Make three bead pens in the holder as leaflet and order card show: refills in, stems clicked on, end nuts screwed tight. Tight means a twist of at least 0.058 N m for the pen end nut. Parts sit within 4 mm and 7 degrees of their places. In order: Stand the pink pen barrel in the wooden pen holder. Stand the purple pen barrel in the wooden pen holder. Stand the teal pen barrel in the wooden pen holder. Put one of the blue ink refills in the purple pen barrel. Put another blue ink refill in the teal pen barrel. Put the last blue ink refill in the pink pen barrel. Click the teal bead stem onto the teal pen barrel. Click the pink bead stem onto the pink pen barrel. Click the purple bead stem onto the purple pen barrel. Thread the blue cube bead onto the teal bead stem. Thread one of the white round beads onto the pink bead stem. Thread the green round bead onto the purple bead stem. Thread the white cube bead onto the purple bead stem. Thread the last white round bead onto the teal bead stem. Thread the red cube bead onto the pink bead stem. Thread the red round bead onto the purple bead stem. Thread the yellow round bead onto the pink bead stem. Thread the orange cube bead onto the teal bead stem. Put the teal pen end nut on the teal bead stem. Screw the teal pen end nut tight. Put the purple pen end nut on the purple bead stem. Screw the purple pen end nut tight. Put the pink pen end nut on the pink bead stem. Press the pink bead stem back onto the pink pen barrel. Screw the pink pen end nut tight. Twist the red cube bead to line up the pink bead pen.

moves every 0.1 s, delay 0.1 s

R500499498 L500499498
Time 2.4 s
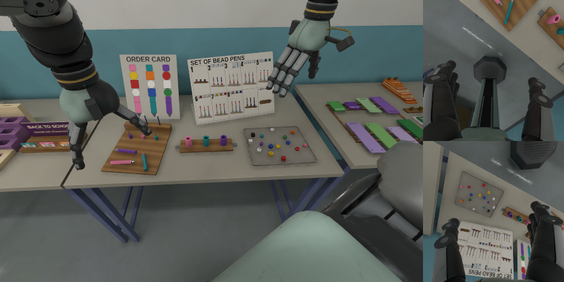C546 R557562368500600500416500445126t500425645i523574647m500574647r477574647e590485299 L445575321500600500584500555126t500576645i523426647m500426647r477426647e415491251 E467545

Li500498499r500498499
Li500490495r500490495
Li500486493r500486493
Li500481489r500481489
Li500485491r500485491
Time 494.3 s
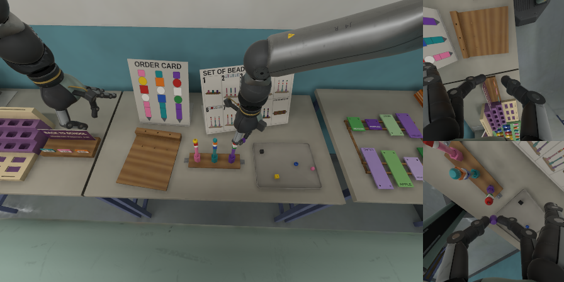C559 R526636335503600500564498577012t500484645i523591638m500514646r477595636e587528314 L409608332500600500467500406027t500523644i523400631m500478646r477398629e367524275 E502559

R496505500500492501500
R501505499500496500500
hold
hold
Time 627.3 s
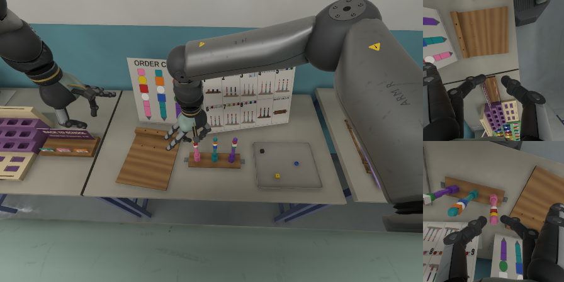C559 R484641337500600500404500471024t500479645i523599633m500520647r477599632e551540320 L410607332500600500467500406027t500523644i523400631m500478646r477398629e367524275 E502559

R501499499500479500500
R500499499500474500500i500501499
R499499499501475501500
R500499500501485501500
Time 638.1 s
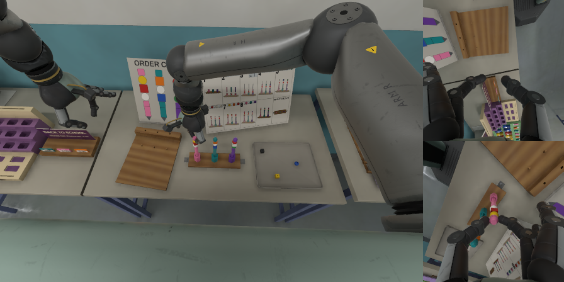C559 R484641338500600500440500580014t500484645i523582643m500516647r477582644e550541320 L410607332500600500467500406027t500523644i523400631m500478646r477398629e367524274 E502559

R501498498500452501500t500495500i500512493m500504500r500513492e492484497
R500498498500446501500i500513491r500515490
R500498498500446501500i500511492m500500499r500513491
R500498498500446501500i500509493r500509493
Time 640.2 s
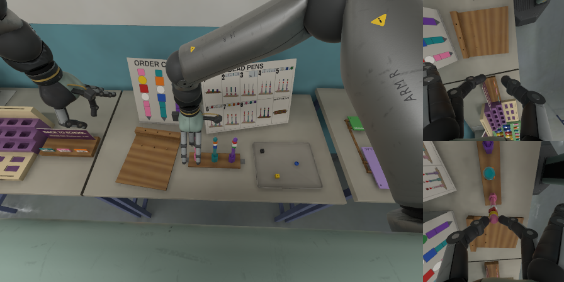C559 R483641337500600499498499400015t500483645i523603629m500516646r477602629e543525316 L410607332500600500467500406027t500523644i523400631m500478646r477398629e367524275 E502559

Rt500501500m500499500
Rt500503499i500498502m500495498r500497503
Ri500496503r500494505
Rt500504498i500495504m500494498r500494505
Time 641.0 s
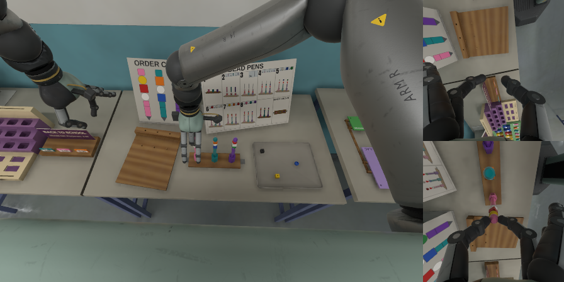C559 R483641337500600500498500400012t500485645i523596634m500515646r477596635e543525316 L410607332500600500467500406027t500523644i523400631m500478646r477398629e367524275 E502559

Ri500497502r500497502
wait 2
Rt500502499m500497499
Rt500500501i500501499m500499500r500501499
Rt500499500m500501500
Rm500501500
Rt500499500m500501500
Rt500498500m500501500
Rt500496500m500504500
Rt500495500i500501500r500501499
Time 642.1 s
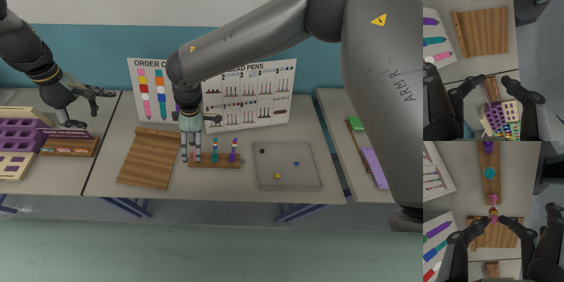C559 R483641337500600500498500400016t500483645i523592637m500517647r477593637e543525316 L410607332500600500467500406027t500523644i523400631m500478646r477398629e367524275 E502559

Ri500505497m500502500r500505496
Ri500507495r500507495
Ri500507495
Ri500506496r500505496
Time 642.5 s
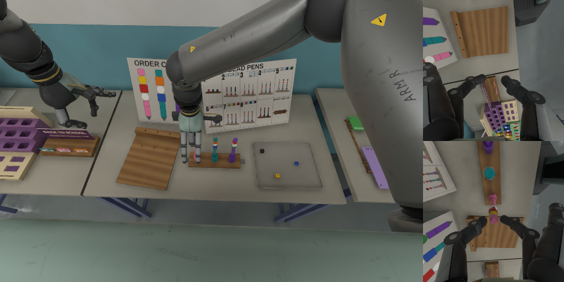C559 R483641337500600500498500400023t500479645i523596634m500520647r477597634e543525316 L410607332500600500467500406027t500523644i523400631m500478646r477398629e367524275 E502559

R501499499501498501500i500503497
R501499499501494501500i500501499
R502499499500493500500i500502498r500501499
R501499499500496500500i500503498r500501499
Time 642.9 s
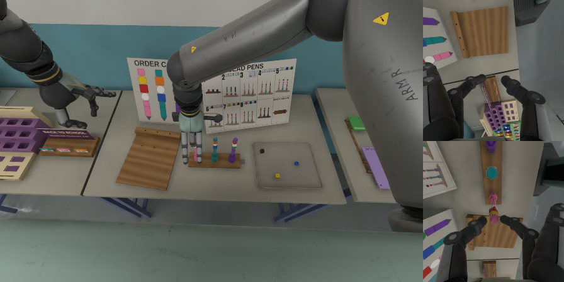C559 R483641337500600500503500400023t500479645i523600632m500520647r477602630e543525316 L410607332500600500467500406027t500523644i523400631m500478646r477398629e367524275 E502559

Ri500504497
Ri500502498
hold
R502499498t500504500m500496500
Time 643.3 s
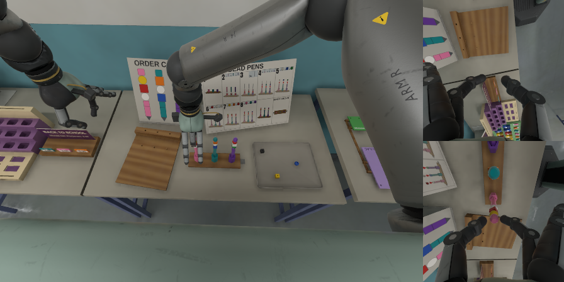C559 R483641338500600500505500400023t500479645i523602629m500520647r477602629e543524316 L410607332500600500467500406027t500523644i523400631m500478646r477398629e367524275 E502559

R502499497t500506500m500495500
Rm500495500
Rt500506500m500494500
Rt500503499i500502498m500496499r500499501
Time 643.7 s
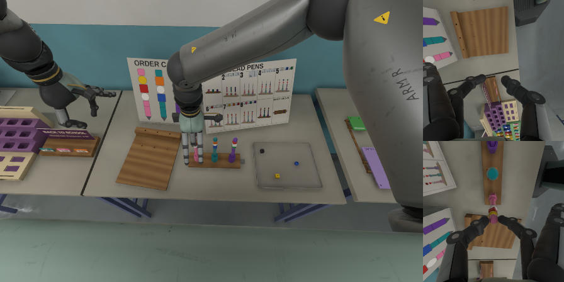C559 R484641337500600500505500400015t500483645i523600631m500516647r477602629e543524316 L410607332500600500467500406027t500523644i523400631m500478646r477398629e367524275 E502559

Rt500503499i500499500m500495498r500496503
Rt500505498i500498502m500493497r500495504
Ri500498501r500495504
Ri500499500r500496503
Rm500494498r500496503
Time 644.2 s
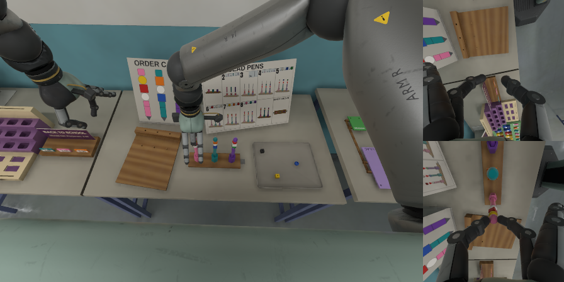C559 R484641337500600500505500400012t500484645i523597634m500514647r477598633e543524316 L410607332500600500467500406027t500523644i523400631m500478646r477398629e367524275 E502559

hold
Rt500508497m500489496r500497503
Rt500512496i500502498m500483493r500496503
R501500499500504500500t500514494i500501500m500479491r500493504
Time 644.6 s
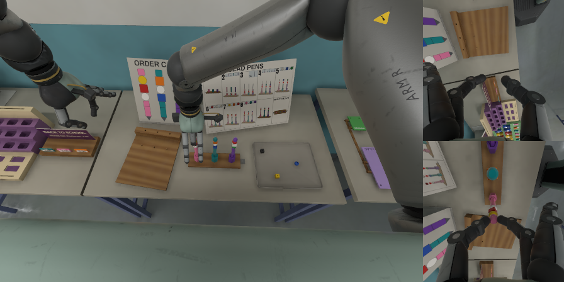C559 R484641337500600500505500400012t500485645i523592638m500514647r477594635e543524316 L410607332500600500467500406027t500523644i523400631m500478646r477398629e367524275 E502559

R501501500500511500500i500499500r500493504
R500501500500516500500i500499500r500493504
R501501500500517500500i500496502r500494503
R501501499500513500500t500510496i500493504m500482493r500494503
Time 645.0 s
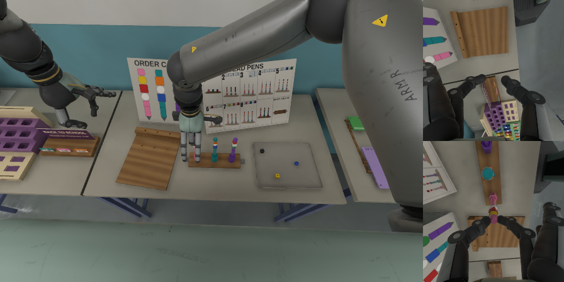C559 R483641338500600500491500400010t500486645i523590639m500513647r477587640e544526317 L410607332500600500467500406027t500523644i523400631m500478646r477398629e367524275 E502559

R502500499500506500500t500511495i500493504m500480491r500495503
R501500499t500512495i500493504r500496502
Rr500496502
Ri500496502
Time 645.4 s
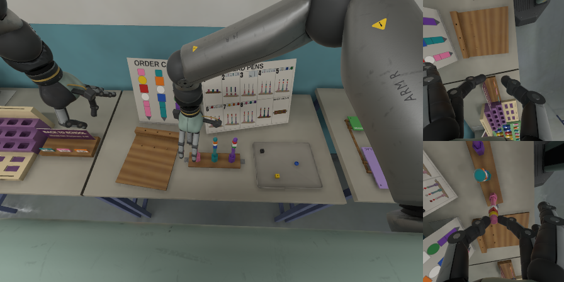C559 R483641338500600500479500402010t500486644i523584643m500513646r477581643e545527317 L410607332500600500467500406027t500523644i523400631m500478646r477398629e367524275 E502559

hold
hold
R501500499500504500500
R501500499500509500500
R502500499500510500500
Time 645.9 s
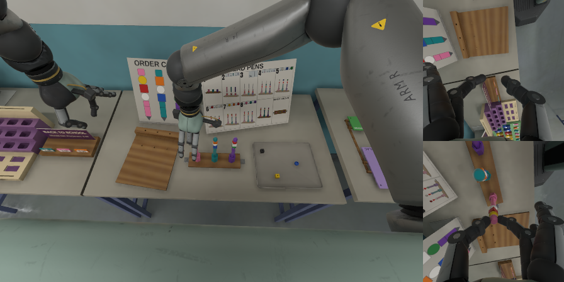C559 R483641338500600500479500402009t500486644i523579645m500513646r477578645e545528317 L410607332500600500467500406027t500523644i523400631m500478646r477398629e367524275 E502559

R502500499500510500500
R501500499500510500500
R501500499500510500500
R501500499500510500500
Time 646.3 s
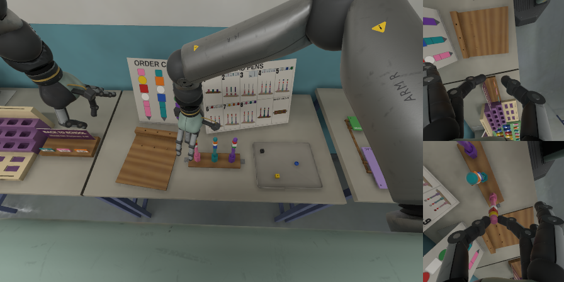C559 R483641338499600500462500407009t500486644i523579645m500513646r477578645e546529318 L410607332500600500467500406027t500523644i523400631m500478646r477398629e367524275 E502559

R501500499500511500500
R501500499500511500500
R501500499500510500500
R501500499500510499500
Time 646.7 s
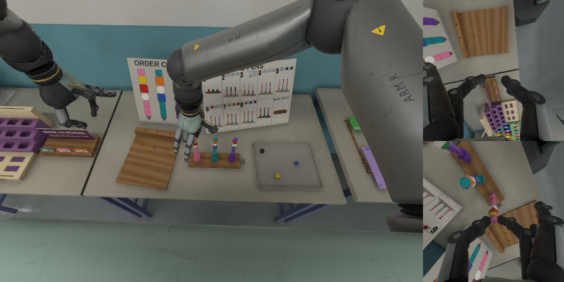C559 R483641338499600500448500415009t500486644i523579645m500513646r477578645e547531318 L410607332500600500467500406027t500523644i523400631m500478646r477398629e367524275 E502559

R501500499500510499500
R501500499500510500500
R501500499500510500500
R501500499500511500500
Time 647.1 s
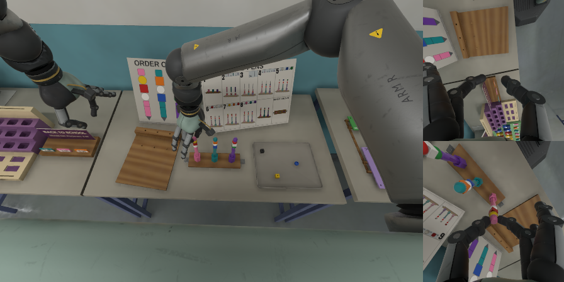C559 R483641338500600500435500424009t500486644i523579645m500513646r477578645e547532319 L410607332500600500467500406027t500523644i523400631m500478646r477398629e367524275 E502559

R501500499501511500500
R501500499501510500500
R501500499500510500500
R501500499500510500500
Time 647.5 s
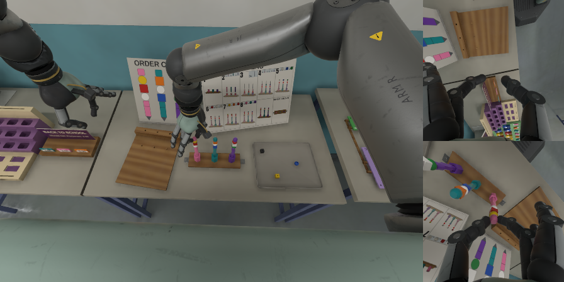C559 R483641338500600501425500434009t500486644i523579645m500513646r477578645e548534319 L410607332500600500467500406027t500523644i523400631m500478646r477398629e367524275 E502559

R501500499500510500500
R501500499500511500500e498502500
R501500499500511500500
R501500499500510500500
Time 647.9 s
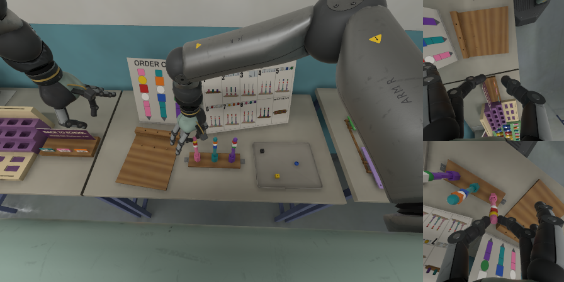C559 R483641338500600500416500446009t500486644i523579645m500513646r477578645e548535319 L410607332500600500467500406027t500523644i523400631m500478646r477398629e367524275 E502559

R501500499500510500500
R501500499500508500500
R501500499500505500500
R501500499500503500500
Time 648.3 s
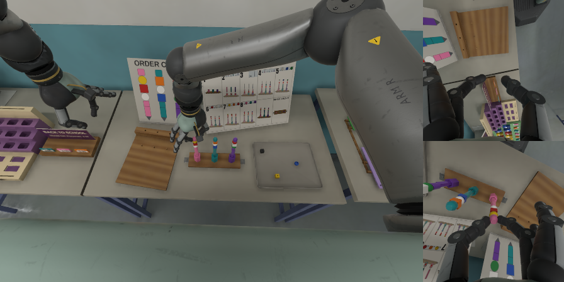C559 R483641338500600500409500459009t500486644i523579645m500513646r477578645e549536320 L410607332500600500467500406027t500523644i523400631m500478646r477398629e367524275 E502559

R501500499500503500500
R501500499500503500500
R501500499500504500500
R501500499500504500500
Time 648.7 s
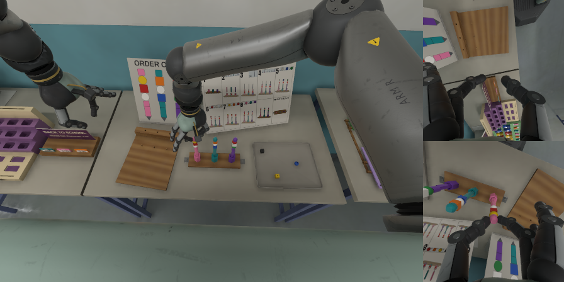C559 R483641338500600500407500464009t500486644i523579645m500513646r477578645e549537320 L410607332500600500467500406027t500523644i523400631m500478646r477398629e367524275 E502559

R501500499500503500500
R501500499500503500500
R501500499500503500500
R501500498500504500500
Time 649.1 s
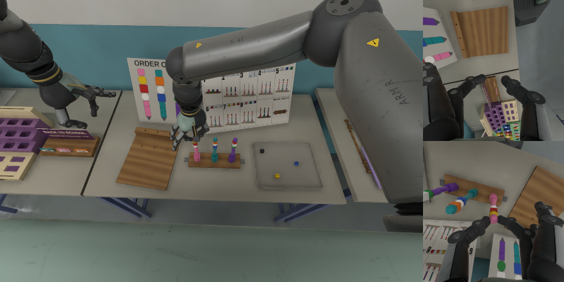C559 R483641338500600500405500470009t500486644i523579645m500513646r477578645e549537320 L410607332500600500467500406027t500523644i523400631m500478646r477398629e367524275 E502559

R501500498500504500500
hold
R501500499
hold
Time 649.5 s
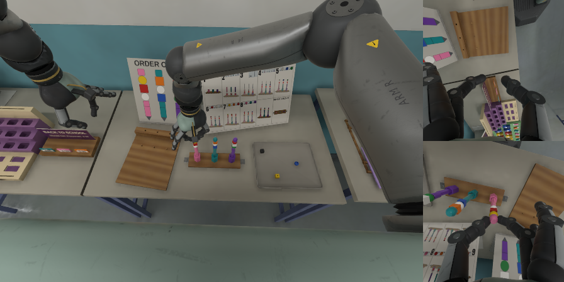C559 R483641338500600500403500474009t500486644i523579645m500513646r477578645e549538320 L410607332500600500467500406027t500523644i523400631m500478646r477398629e367524275 E502559

hold
R501500499501504500500
R501500499501509500500
R501500499500511500500
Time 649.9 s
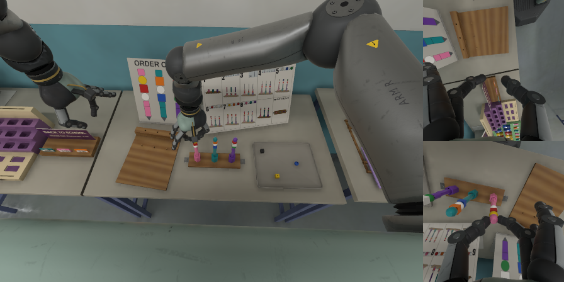C559 R483641338500600500403500476009t500486644i523579645m500513646r477578645e549538320 L410607332500600500467500406027t500523644i523400631m500478646r477398629e367524275 E502559

R501500499500511500500
R501500499500510500500
R501500499500510500500
R501500499500510500500
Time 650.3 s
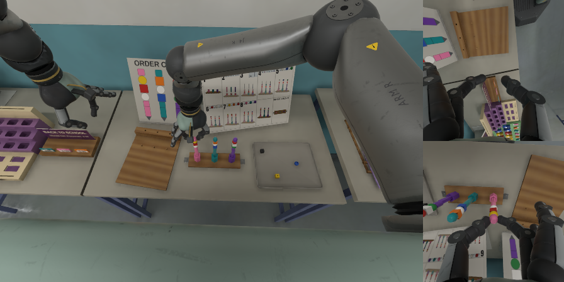C559 R483641338500600500400500490009t500486644i523579645m500513646r477578645e550540320 L410607332500600500467500406027t500523644i523400631m500478646r477398629e367524275 E502559

R501500499500511500500
R501500499500511500500
R501500499500511500500e499501500
R501500499500510500500
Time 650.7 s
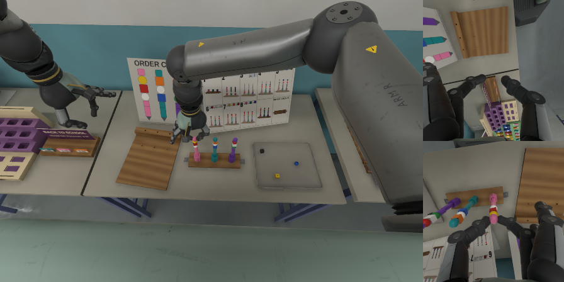C559 R483641338500600500400500508009t500486644i523579645m500513646r477578645e550541320 L410607332500600500467500406027t500523644i523400631m500478646r477398629e367524275 E502559

R501500499500510500500
R502501499500511500500
R502501499500511500500
R501500499500508500500
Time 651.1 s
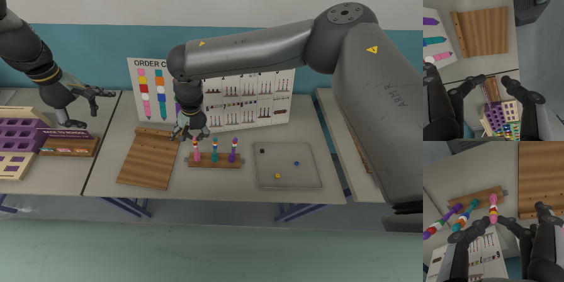C559 R483641338500600500403500523009t500486644i523579645m500513646r477578645e551542320 L410607332500600500467500406027t500523644i523400631m500478646r477398629e367524275 E502559

R500499499501505500500t500508497i500499500m500489495e495496499
R501498499501503500500
R501498498500502500500t500498503i500524484m500504504r500525484
Rt500500502m500502503
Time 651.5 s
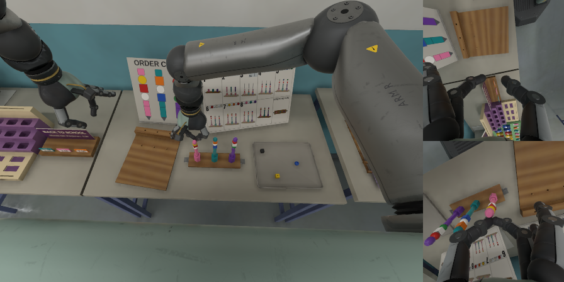C559 R483641338500600501405500531000t500491643i523578645m500504643r477578645e551541320 L409607332500600500467500406027t500523644i523400631m500478646r477398629e367524274 E502559

Rt500502501m500500502
Rt500500501m500503501
Rt500495500m500506500
Rt500491500m500510500
